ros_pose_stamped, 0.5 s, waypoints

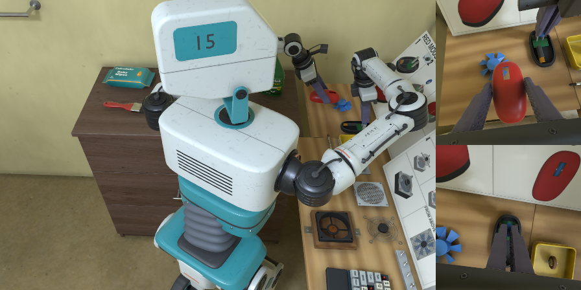R 598 -233 53, 13 -22 -97, -85 -53 0, 7. L 608 -67 83, 31 -49 -82, -85 -52 -1, 59. Base. Camera -521 -368 969, 56 40 -72, 56 -83 -2
right_pose: {position: {x: 0.5975, y: -0.2325, z: 0.0532}, orientation: {x: 0.867, y: -0.481, z: 0.113, w: 0.064}}
right_gripper: {position: 0.0066}
left_pose: {position: {x: 0.6084, y: -0.0666, z: 0.0831}, orientation: {x: 0.830, y: -0.469, z: 0.266, w: 0.142}}
left_gripper: {position: 0.0591}
base: {forward: 0.0000, left: 0.0000, turn_left: 0.000}

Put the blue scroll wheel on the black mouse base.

right_pose: {position: {x: 0.5973, y: -0.2314, z: 0.0450}, orientation: {x: 0.867, y: -0.480, z: 0.114, w: 0.063}}
right_gripper: {position: 0.0000}
left_pose: {position: {x: 0.6084, y: -0.0664, z: 0.0833}, orientation: {x: 0.830, y: -0.469, z: 0.266, w: 0.142}}
left_gripper: {position: 0.0491}
